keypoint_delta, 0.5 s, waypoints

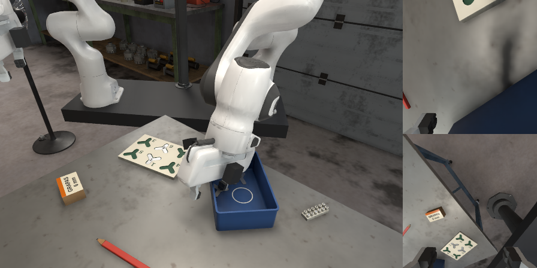R -422 214 570, 5 100 -3, -23 4 97, 80. L 21 430 411, -26 93 -25, 68 37 63, 80. Camera 1316, 0 57 82, 100 0 0

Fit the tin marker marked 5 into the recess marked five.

R500500500 L498447498503499535521515499
